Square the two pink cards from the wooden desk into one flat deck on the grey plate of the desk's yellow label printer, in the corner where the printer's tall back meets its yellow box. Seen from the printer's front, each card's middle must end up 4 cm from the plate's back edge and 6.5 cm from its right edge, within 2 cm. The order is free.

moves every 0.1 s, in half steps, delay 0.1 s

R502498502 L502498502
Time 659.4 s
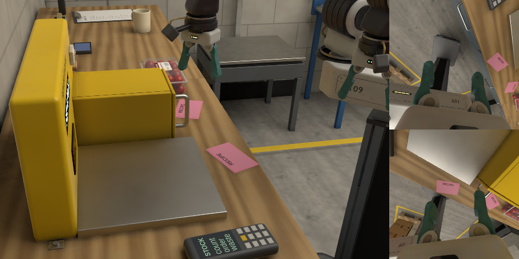C529 R503591481500600500416500554072e568500504 L581588439500600500416500554072e648498458

R504492501 L504494501
R504480501e500482500 L504482501e500482500
R504464499e500464500 L504464501e500464500
R502450500e500454500 L504450499e500452500
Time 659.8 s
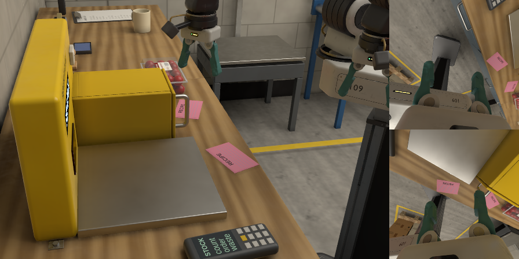C529 R503588481500600500416500554072e568497504 L581584439500600500416500554072e648495459

R502442502e504452501 L502442500e504454501
R502444502e504454501 L502444502e504454501
R504450501e500454500 L504450501e500454500
R504454499e500454500 L504454501e498454500
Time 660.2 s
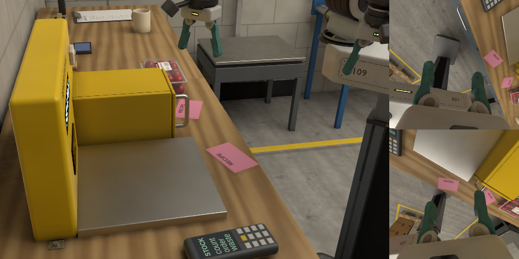C529 R503577481500600500416500554072e569487504 L581573439500600500416500554072e649485459

R504454499e498454500 L502456500e498454498
R504458501e498456498 L502460500e498456498
R502470502e496462499 L504472501e496462499
L504486501
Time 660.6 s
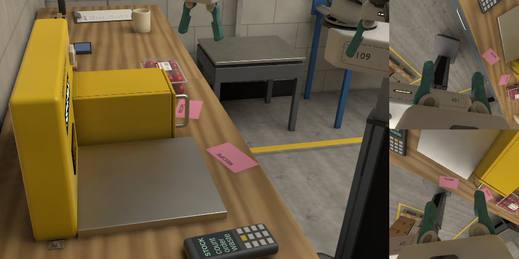C529 R503569481500600500416500554072e568479504 L581566439500600500416500554072e648477459

R504496501
hold
hold
hold
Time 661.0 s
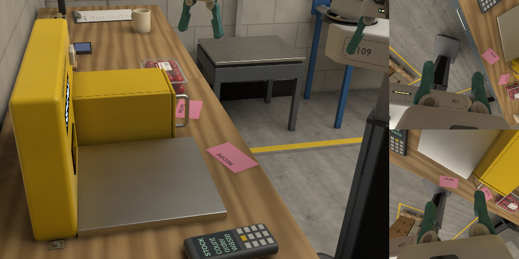C529 R503569481500600500416500554072e568478504 L581565439500600500416500554072e648476459

R509514502497514505494
R515536503492532510481
R522560506485552515500
R528578509479566518472
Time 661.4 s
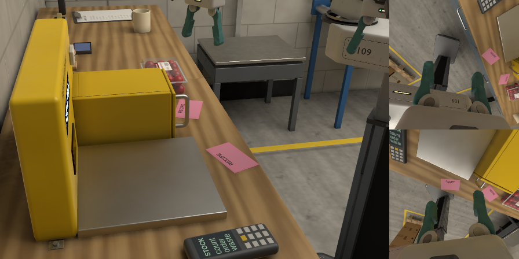C529 R505576481494600495428499569053e569478504 L581565439500600500416500554072e648476458

R531586510475574519500
R531586510473574518487
R528582509470570514500
R527578511470566512487
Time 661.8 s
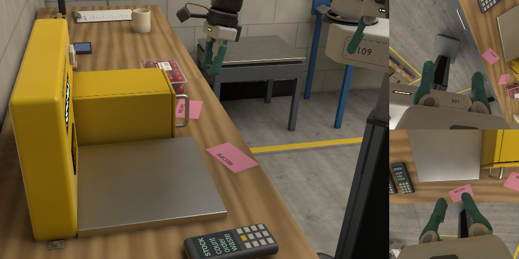C529 R511594483477596485470508595028e565479504 L581565439500600500416500554072e648476458

R527578513469564510500e420540588
R527578513465562509500e406566623
R526578507459564508491e403600646
R525580505453566507500e413638656
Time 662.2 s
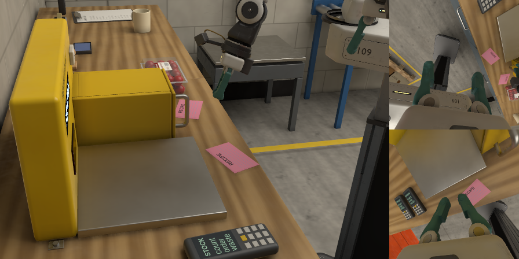C529 R516611485463590477513530595003e547492525 L581565439500600500416500554072e648476459

R525584505448566506495
R525586505446564505500
R525590505445562503500
R524596505445558501500
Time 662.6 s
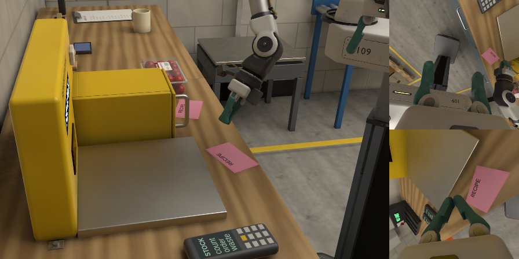C529 R520629487448579467549559564000e540528553 L581565439500600500416500554072e648476458

R524596505453546499500
R519584502471524500500
R513566502
R506544501
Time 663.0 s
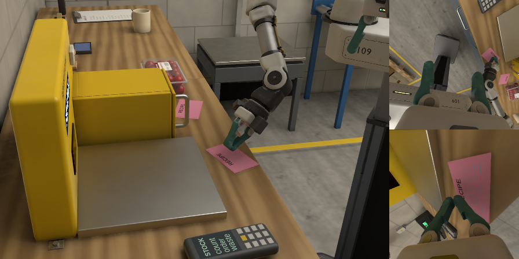C529 R523646487441571462560571538000e548555562 L581565439500600500416500554072e648476458

R502522502500500500500
R502508500
hold
hold
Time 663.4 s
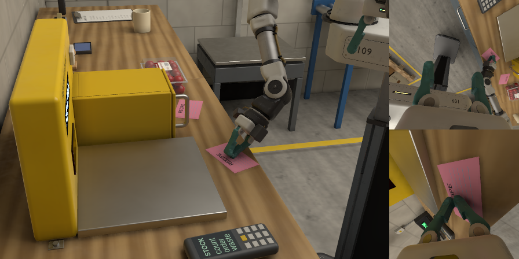C529 R523649487440571462559571538000e548557562 L581565439500600500416500554072e648476458

hold
R519502504
R536502507e519510513
R551502510e521512514
R553502512e509506504
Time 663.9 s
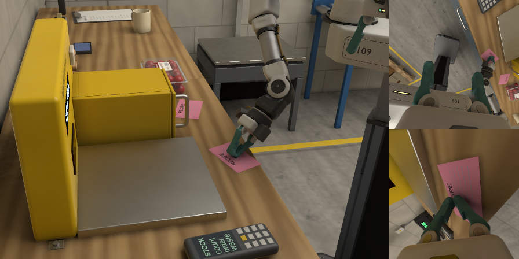C529 R527649488440570462559571538000e551558564 L581565439500600500416500554072e648476458

R547502511e497500496
R532502508e493498493
R517500503
R511498502
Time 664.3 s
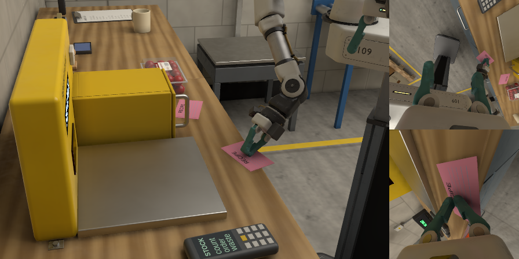C529 R535649490440571462559571538000e550557564 L581565439500600500416500554072e648476458

R514490507498502502500
R523482514497502505500e501488504
R535484524496500509500e498488502
R542494528494500511530e495498497
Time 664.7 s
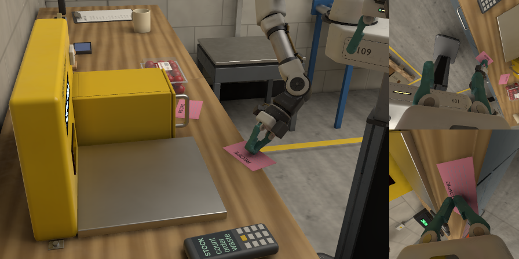C529 R538647492439569461558572537000e551556564 L581565439500600500416500554072e648476458

R542504526492500512500
R537510521492500512536
R523516514494500511500
R511520506496500509500
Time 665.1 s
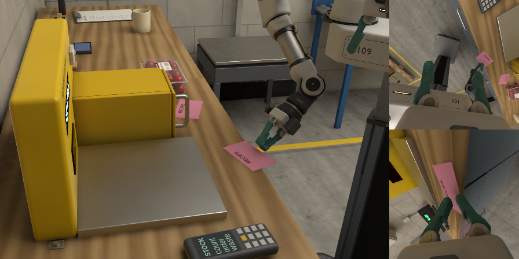C529 R546648497434562458552579533032e553559565 L581565439500600500416500554072e648476458

R504516499
hold
hold
hold
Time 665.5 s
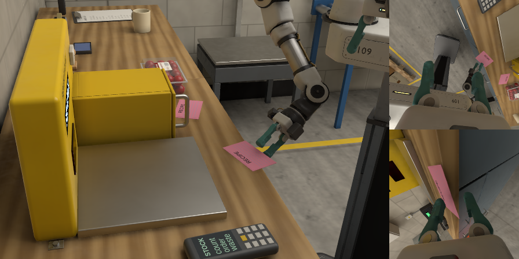C529 R547650497432559457550581532036e554562565 L581565439500600500416500554072e648476458

hold
hold
R502498500
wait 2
R493500493500500500496
R481502487500500500492
R476502484500502500500
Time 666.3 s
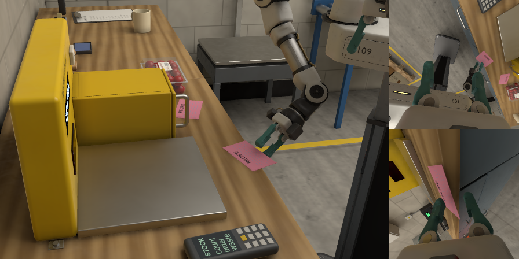C529 R545651496432559457550581532032e553562564 L581565439500600500416500554072e648476458

R478502484
R485500489
hold
R502498500
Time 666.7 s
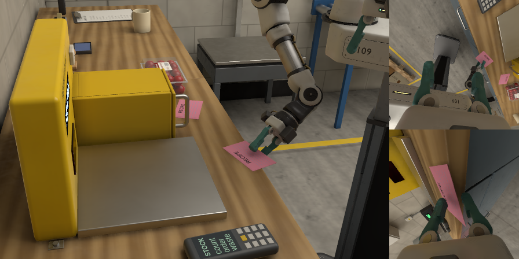C529 R541651494431559458550581531028e552563563 L581565439500600500416500554072e648476458

R504498499500500500472
hold
hold
hold
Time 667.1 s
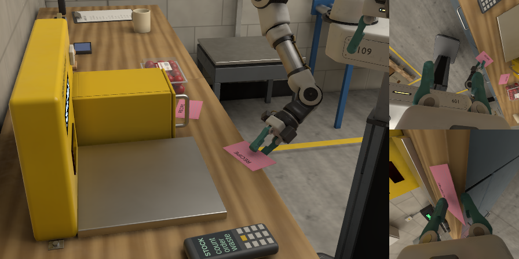C529 R542651494431559458550581531005e552563563 L581565439500600500416500554072e648476458

hold
hold
R502502502
hold
hold
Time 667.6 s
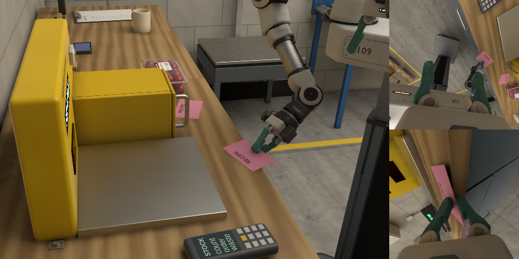C529 R542651494431558457549581531004e553563563 L581565439500600500416500554072e648476458

R499480496
R494456491
R482430481500502500500e490452510
R464416475498504502500e490444510
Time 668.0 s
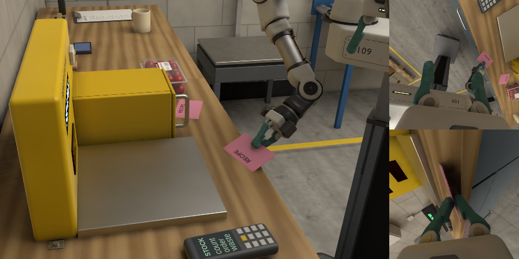C529 R540643492431559458550581531001e551557564 L581565439500600500416500554072e648476458

R436424474499510504500e486450503
R411442473497514505500e482464493
R395464474497516507500e481486486
R389478475497518507500
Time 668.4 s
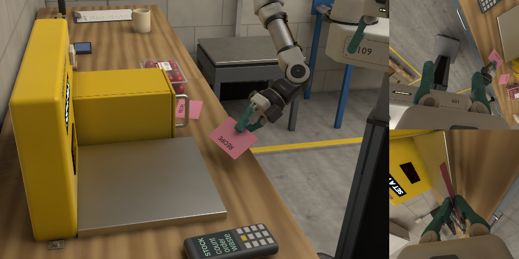C529 R523631487426557463551582525001e548550563 L581565439500600500416500554072e648476458

R387488476497518507500
R389492475497518507500
R389494475497518507500
R387494476499518506500
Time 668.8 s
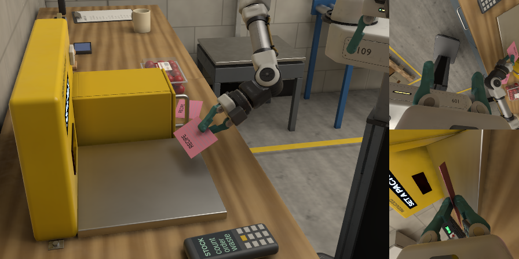C529 R500630482420553472550585517001e542552557 L581565439500600500416500554072e648476458

R387496478499516506500e473520458
R388500480499514506500
R389506486499512504500
R387512488499508504500
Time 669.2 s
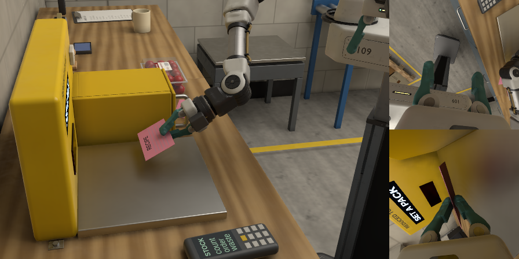C529 R477631478416550480548587512001e536556548 L581565439500600500416500554072e648476458

R390518491498504502500
R397522496
R418518498
R443512501
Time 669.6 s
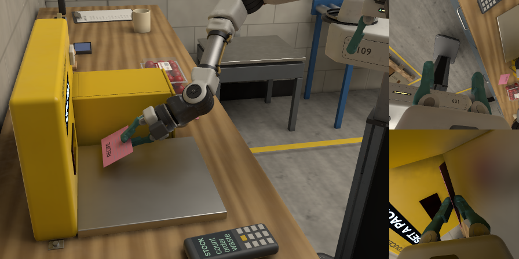C529 R456635477415549481548587511001e532559537 L581565439500600500416500554072e648476458

R472504502
hold
R500496502
hold
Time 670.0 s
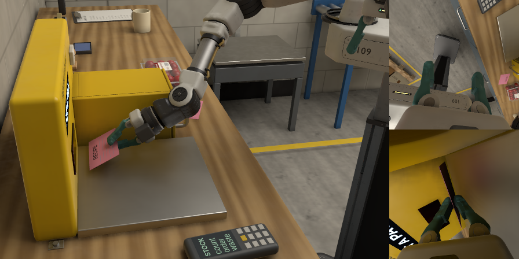C529 R452636477415549481548587511001e532560535 L581565439500600500416500554072e648476458

hold
hold
R493504504
R483508506
R479514506
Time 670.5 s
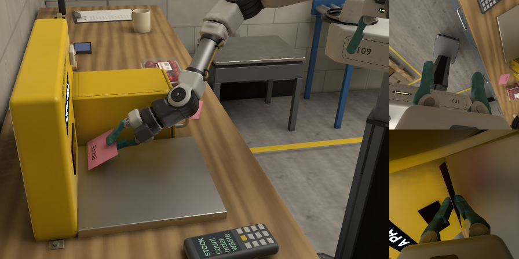C529 R450637477415549481548587511001e532561534 L581565439500600500416500554072e648476458

R480516504
R486516503
R494512501500502500510
R500508502500502500508
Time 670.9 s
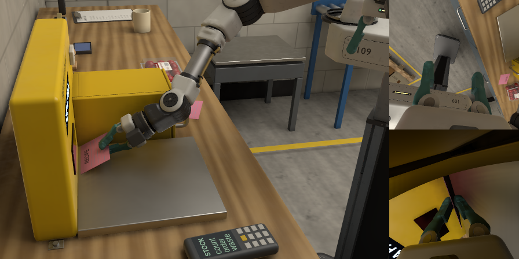C529 R446641478415549481548587511001e532564531 L581565439500600500416500554072e648476458

hold
hold
hold
hold
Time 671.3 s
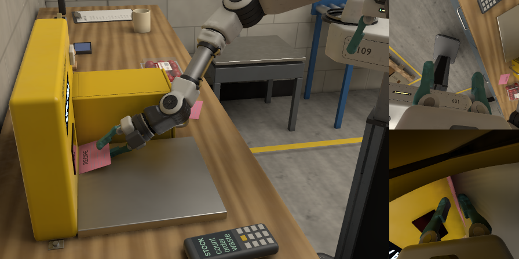C529 R446641478415549481548587510014e532565530 L581565439500600500416500554072e648476458

R502494500500500498500
R498486498504500487500
R491480498507500474520
R487482498508500468500
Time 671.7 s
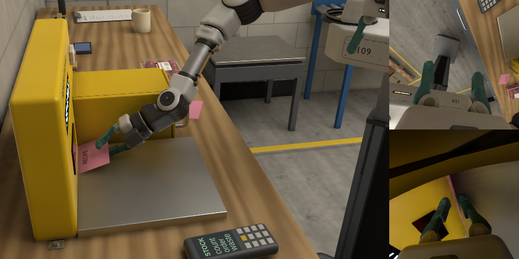C529 R445640478419557483555582512014e529559529 L581565439500600500416500554072e648476458

R485486497507500466538
R489492496508500468500e482448440
R495496497506500470520
R502500500504500477500
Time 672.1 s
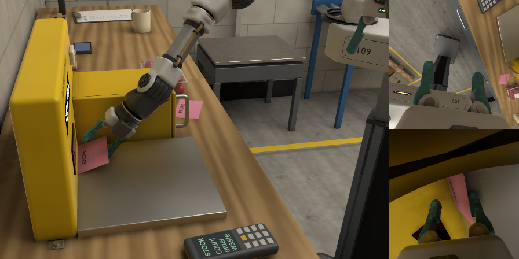C529 R442639477434574486572567517056e526549518 L581565439500600500416500554072e648476458

R506498501503502483500
R515500505
R522498506
R528498507500500498500
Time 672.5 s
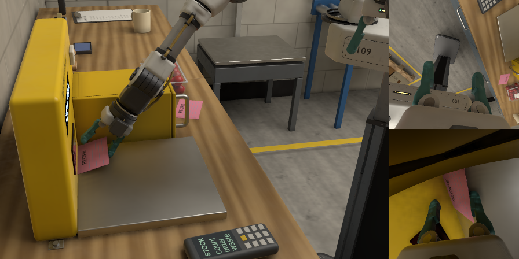C529 R444639477440579487577562517055e525545514 L581565439500600500416500554072e648476458

R532494508
R547486509500500502500
R564474512499502504494
R585470516499502504500
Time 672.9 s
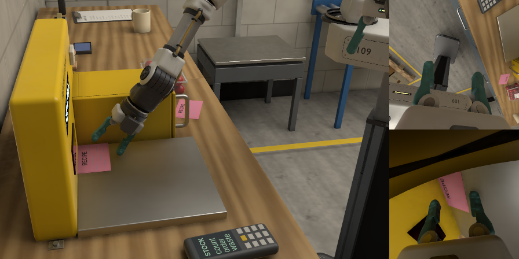C529 R453637479439578487576562517055e526540523 L581565439500600500416500554072e648476458

R602472518499504504484
R611482523499504504500
R613490524498506502475
R611496527500508500500
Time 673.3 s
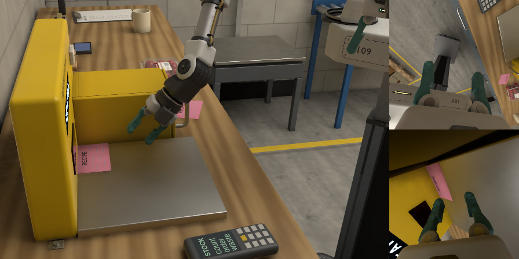C529 R474633483436576488575565514030e529535537 L581565439500600500416500554072e648476458

R613498526500508500491
R614498528500506500500
R614498528500508500490
R614498530500508500500e520512539
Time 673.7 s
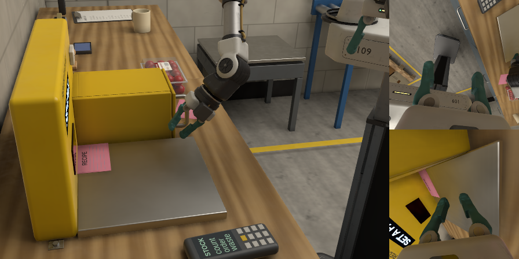C529 R496632489436576491575565510010e533534545 L581565439500600500416500554072e648476458

R609500535500508500496e522518540
R596502552500510502500
R578504572500512502495
R541508594501514504500
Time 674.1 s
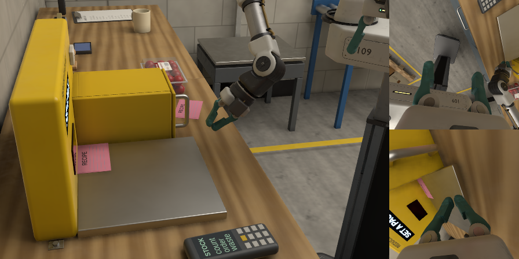C529 R515632499434575495575566505000e539536554 L581565439500600500416500554072e648476458

R503512607501514504500
R475514611501512504500
R463512609501512504500e545476540
R460510608501512504500e539478531
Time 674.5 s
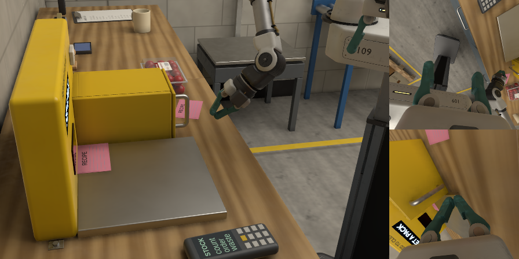C529 R512635520432573501573568499000e548532563 L581565439500600500416500554072e648476458

R460512606501512504500e521476514
R460510606501512504500e516480509
R458512604501512504500e507488503
R460520598500510502500e500502500
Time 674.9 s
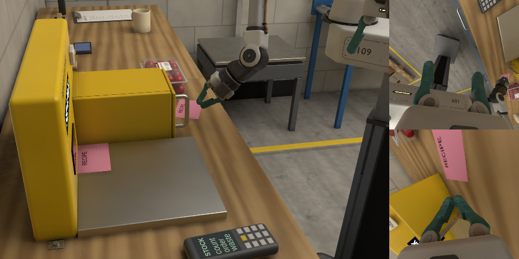C529 R504638542430572507571570493000e552528566 L581565439500600500416500554072e648476458

R462530583500508502500
R468540562
R476546542
R487538519
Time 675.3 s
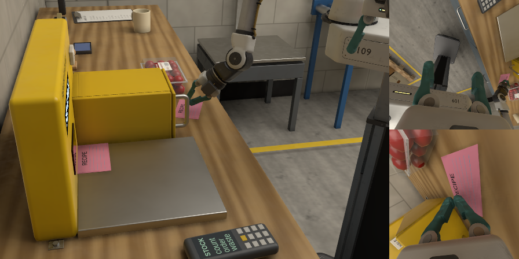C529 R496646556430571509570570491000e552534567 L581565439500600500416500554072e648476458

R497524505
R502510498
R504504497
hold
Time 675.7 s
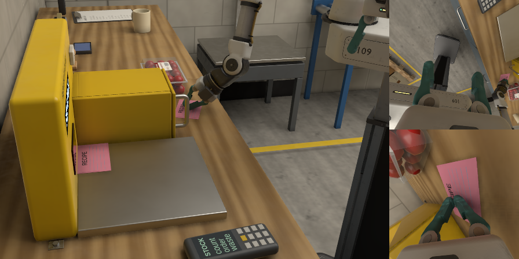C529 R496649557430571509570571491000e552538567 L581565439500600500416500554072e648476458

hold
R521504502
R540504504e505496503
R557504509e502492502
R566504511e493490493
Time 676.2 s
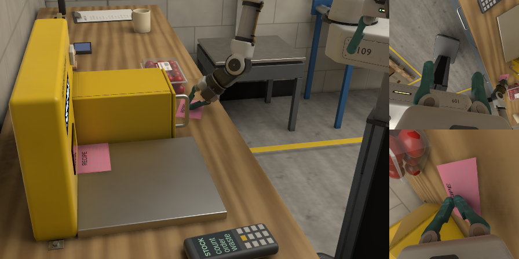C529 R500649558430570509570571491000e552536567 L581565439500600500416500554072e648476458

R568504513e495494495
R566504513e495496495
R562504512e500498500
R555504509e510502508
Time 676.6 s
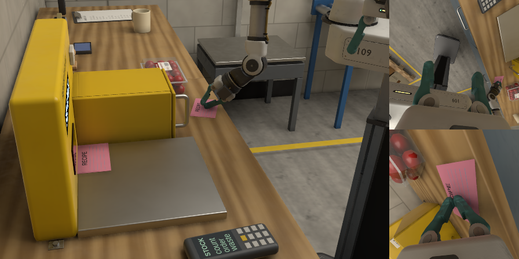C529 R512649561430570509570571491000e552534567 L581565439500600500416500554072e648476459

R542504508e507502507
R534504505e500504500
R521502502e490504492
R512498500e488500490
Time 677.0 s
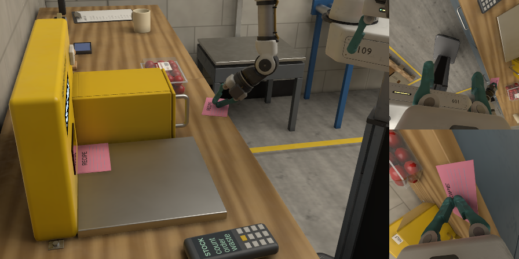C529 R519649562430570509570571491000e552534567 L581565439500600500416500554072e648476459

R516490497500500502500
R525484495501500506500
R542484494502500510500e505504505
R552490494502500512530e500518502
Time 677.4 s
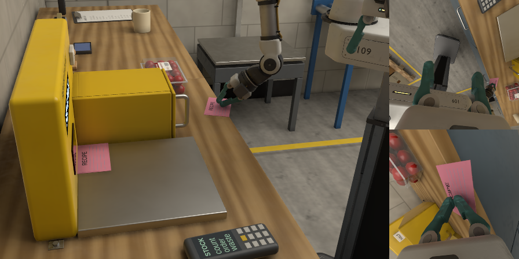C529 R523647562428569510568572491000e553534568 L581565439500600500416500554072e648476458

R553502491501500514500e503540504
R544512493501500516536e504548507
R525518495503500514500e505550503
R510520498502500510500
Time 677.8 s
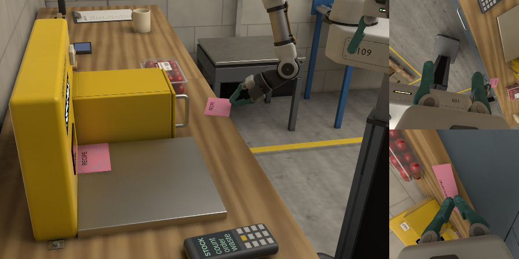C529 R533648561422562510561579492008e553542568 L581565439500600500416500554072e648476459

R504514497
hold
hold
R500498500
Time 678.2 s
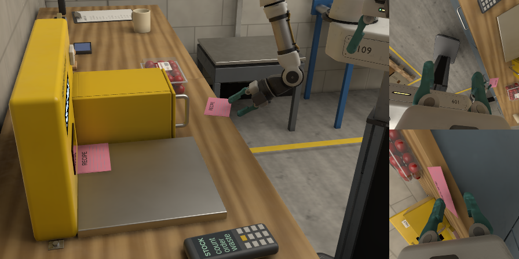C529 R533650561420559510558581492036e554545569 L581565439500600500416500554072e647475458

hold
hold
hold
R488500500500502500496
R476502505500502500492
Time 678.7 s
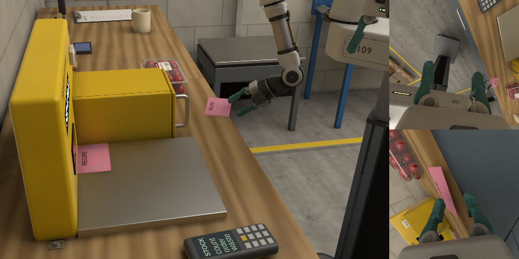C529 R533650561420559511559581492036e554545568 L581565439500600500416500554072e647475458

R469502506500502500500
R473502506
R482500504
hold
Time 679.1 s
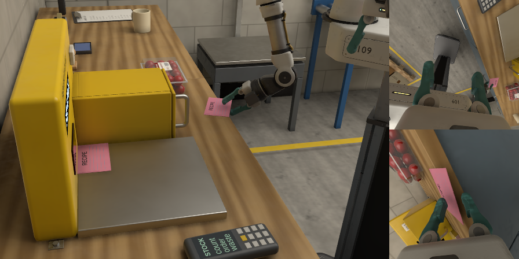C529 R527651562420559511558581491028e552544567 L581565439500600500416500554072e647475458

hold
R502498498500500500472
hold
hold
hold
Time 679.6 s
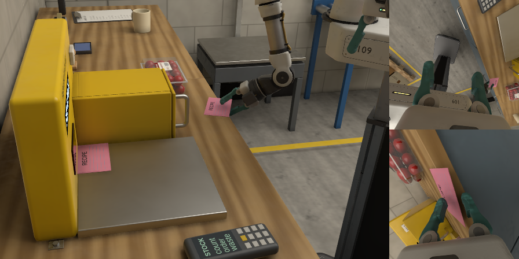C529 R526651562420559511559581491028e552544567 L581565439500600500416500554072e648475458

R502498500
hold
hold
hold
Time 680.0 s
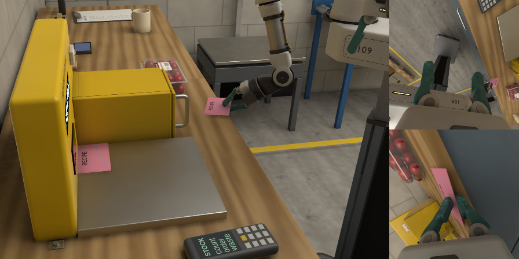C529 R526651562420558512558581491004e552544567 L581565439500600500416500554072e647475458

hold
hold
R501482494
R498460488
R493434473
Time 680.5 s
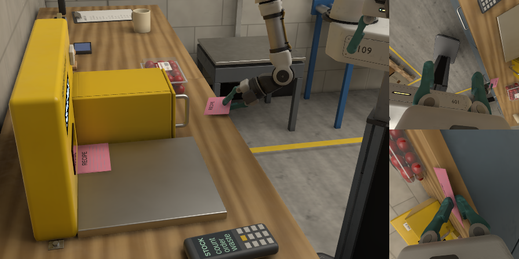C529 R526647561420559512558581491002e552541567 L581565439500600500416500554072e647476458

R491422455500498500500
R493436426500494502500
R497462403501492504500
R498478390501490506500
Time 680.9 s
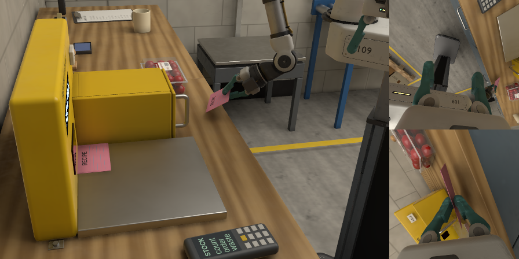C529 R524635548420559510558581493001e548531563 L581565439500600500416500554072e648476458

R500486388501490504500
R502490387499490504500
R504490387499490504500
R504490387499488504500e476548472
